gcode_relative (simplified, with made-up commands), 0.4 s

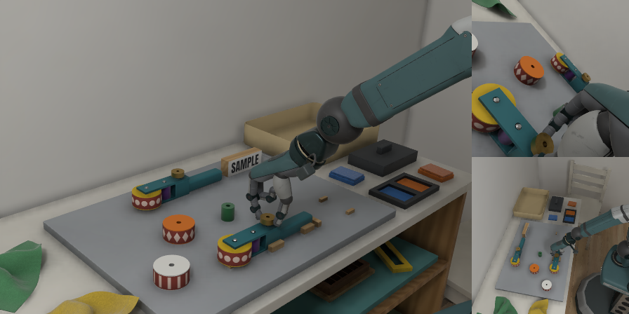R 447 193 897, 0 0 -100, 91 42 0, 12, tips 13 27 124, 16 65 125, 6 45 69. Camera -311 691 1400, 80 -45 -40, -47 -88 4

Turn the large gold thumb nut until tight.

G91 G1 X0.0 Y0.1 Z0.0 A0.0 B0.0 C0.0 S17.3
M100 (thumb) -6.3 -17.0 4.1
M100 (index) 0.6 16.9 3.9
